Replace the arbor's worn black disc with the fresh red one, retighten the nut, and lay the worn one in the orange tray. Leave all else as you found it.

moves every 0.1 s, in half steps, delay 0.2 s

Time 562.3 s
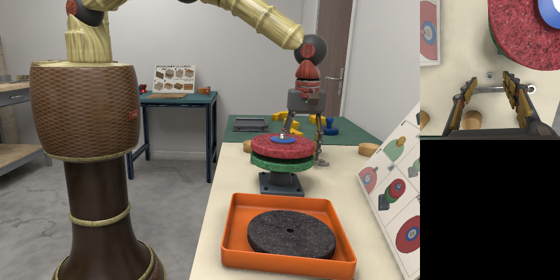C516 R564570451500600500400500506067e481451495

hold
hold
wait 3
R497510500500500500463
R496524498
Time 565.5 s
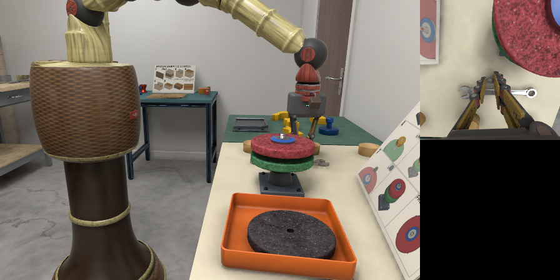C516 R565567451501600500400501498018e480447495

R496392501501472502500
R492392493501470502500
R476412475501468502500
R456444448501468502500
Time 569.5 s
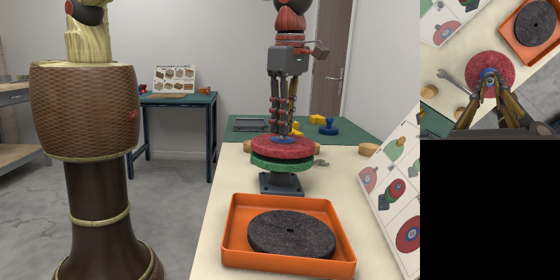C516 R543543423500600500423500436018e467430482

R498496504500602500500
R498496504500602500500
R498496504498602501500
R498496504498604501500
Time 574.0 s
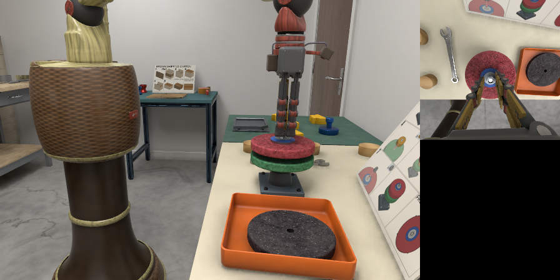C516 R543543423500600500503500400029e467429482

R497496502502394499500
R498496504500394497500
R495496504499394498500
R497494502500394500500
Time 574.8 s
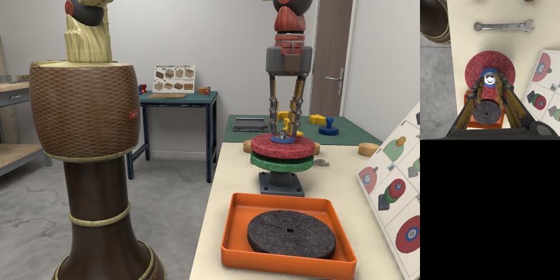C516 R543543423500600500599500517029e467429482

R497496502499394498500
R498494504500394500500
R500494503500394500500
R500496503500394500500
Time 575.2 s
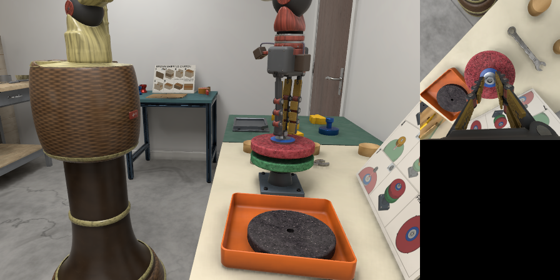C516 R543543423500600500564500577029e467429482

R497496502502396499500
R497496502500396497500
R497496502499394498500
R498496504500394500500
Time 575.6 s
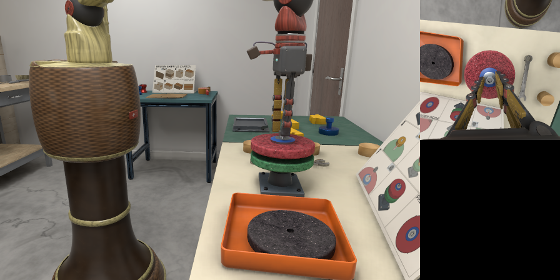C516 R543543423500600501479499598029e467429482

R501494504500394500500
R500496503500394497500
R498496504500394497500
R495496504500402500500
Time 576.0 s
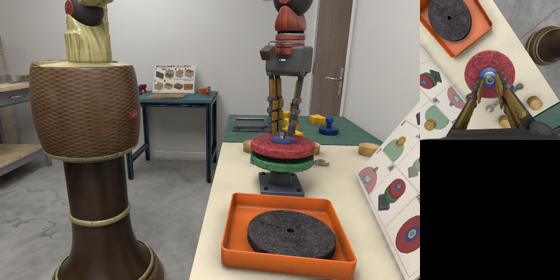C516 R543543423500600500415500552029e467429482

R497494502500440500500
R498496504500480500500
R498496504
hold
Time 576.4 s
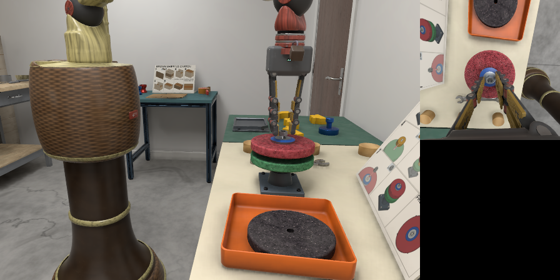C516 R543543423500600501400500499029e467430482

R497496502499500498481
hold
R498494504500500500500
R500494503
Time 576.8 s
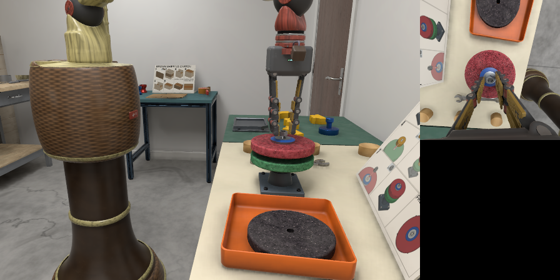C516 R543543423500600500400500498029e467429482

hold
hold
hold
hold
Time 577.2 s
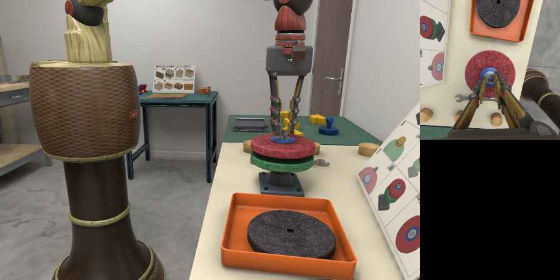C516 R543543423500600500400500498019e467429482

R498496504500508500500
R498496504500544500500
R498496504500584500500
R498496504498602501500
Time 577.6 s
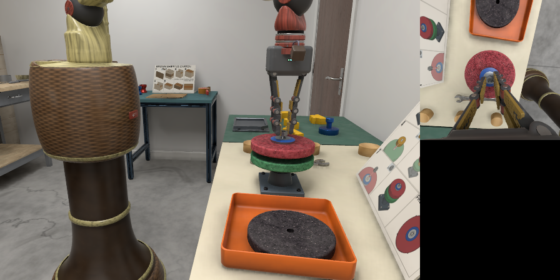C516 R543543423500600500400500505018e467429482

R498496504498606501500
R498496504500606500500
R498496504500606500500
R498496504500606500500
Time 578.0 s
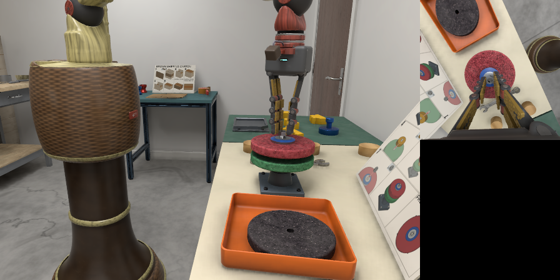C516 R543543423500600500424500565018e467429482

R498496504500606500500
R498496504501606502500
R498496504501606502500
R498496504498606501500
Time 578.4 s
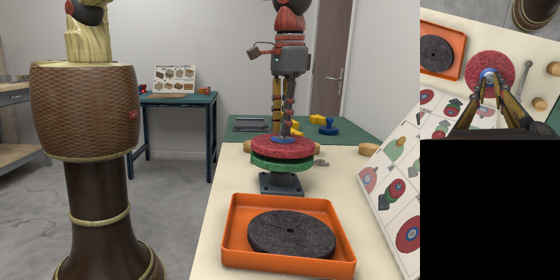C516 R543543423500600500505500600018e467429482

R498496504498604501500
R498496504500604500500
R498496504500606500500
R498496504500606500500
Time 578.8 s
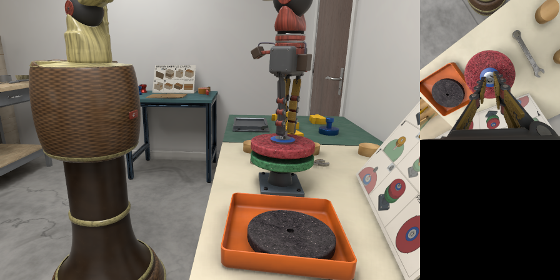C516 R543543423500600500575500566018e467429482

R498496504500606500500
R498496504498606501500
R498496504498606501500
R498496504500606500500
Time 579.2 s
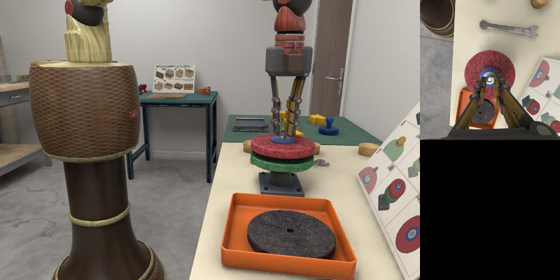C516 R543543423500600500600500501018e467429482

R498496504500606500500
R498496504500606500500
R498496504500606500500
R498496504500606500500
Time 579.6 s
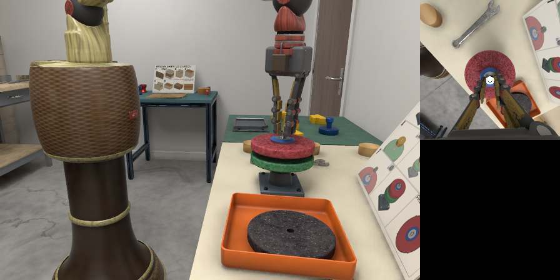C516 R543543423500600500570500428018e467429482

R498496504500606500500
R498496504500604503500
R498496504500598503500
R498496504500562500500
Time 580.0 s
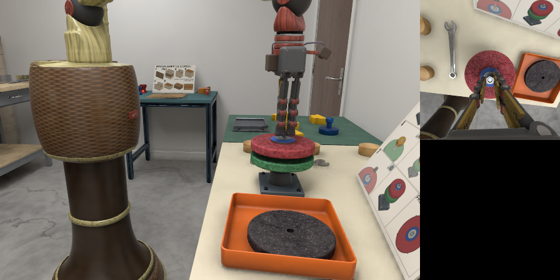C516 R543543423501600500496500400018e467429482

hold
hold
R498496504500500500500
hold
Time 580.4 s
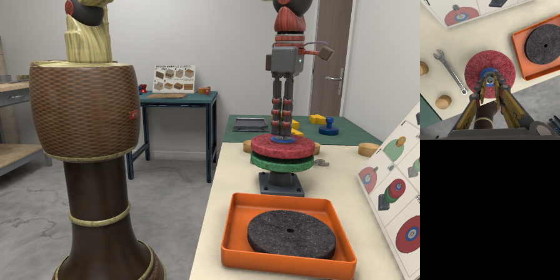C516 R543543423500600500451500413018e467429482

R498496504500500500510
hold
hold
hold
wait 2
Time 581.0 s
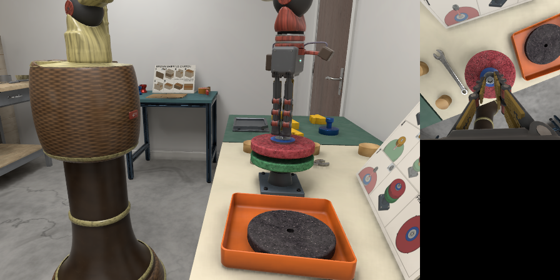C516 R543543423500600500451500413024e467429482

R498496501500492500500
R498496501499456498500
R498496504499416498500
R498494504500398500500
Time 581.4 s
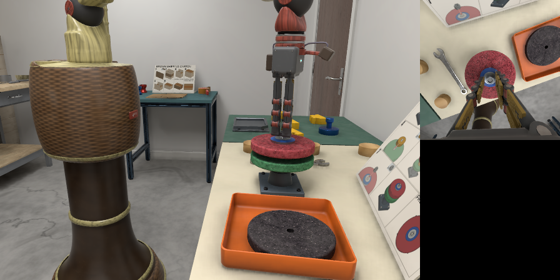C516 R543543423500600500458500409029e467430482

R498494504502394499500
R498496504502394499500
R497496502500394500500
R497496502499394498500
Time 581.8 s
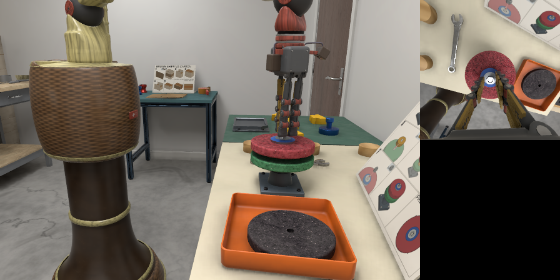C516 R543543423500600501542500409029e467429482

R498496504500394497500
R498496504502394499500
R497496502500396500500
R497496502500396500500
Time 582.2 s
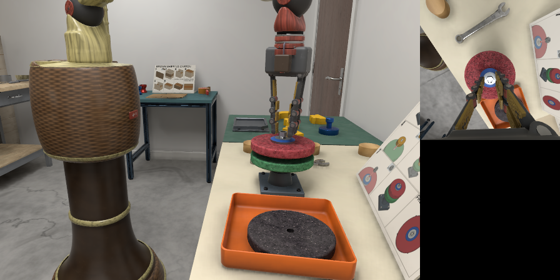C516 R543543423500600500591500458029e467429482

R498496504500394500500
R500494503499394498500
R498496504500394497500
R497496502502394499500
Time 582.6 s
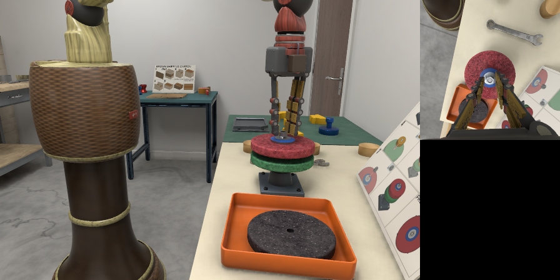C516 R543543423500600500589500545029e467429482

R497496502500394500500
R498496501500394500500
R498496504500396500500
R498496504499396498500
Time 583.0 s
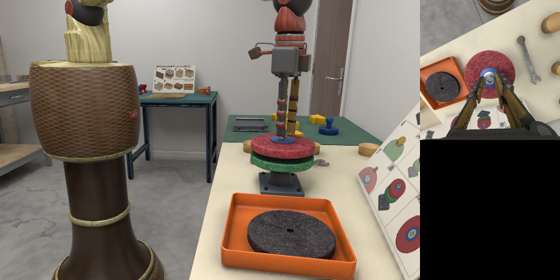C516 R543543423500600500538500592029e467429482

R498494504500394497500
R498494504502394499500
R497496502500394500500
R497498502499394498500
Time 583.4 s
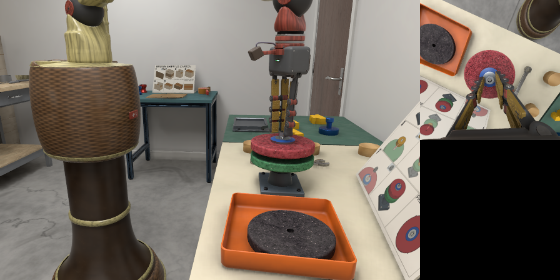C516 R543543423500600501460499592029e467429482

R498496504499394498500
R498494504499394498500
R498494504500402500500
R498496504500440500500
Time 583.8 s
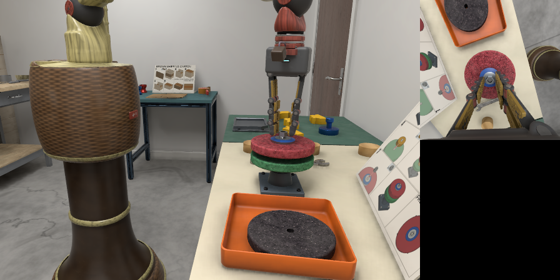C516 R543543423500600500403500525029e467429482

hold
R497496502500498500500
R497496502
R498496501500500500481
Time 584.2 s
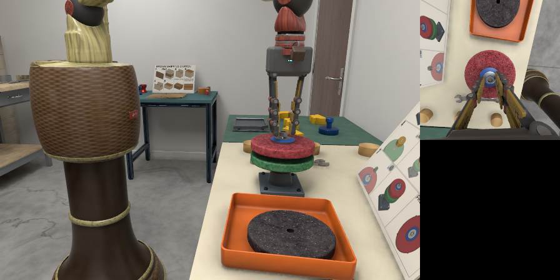C516 R543543423500600500400500498029e467429482

hold
R498496504
hold
hold
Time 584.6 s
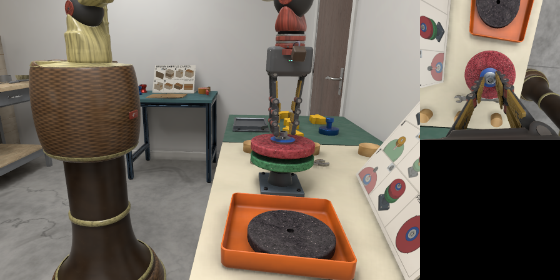C516 R543543423500600500400500498027e467430482

hold
hold
hold
R498494504500508500500
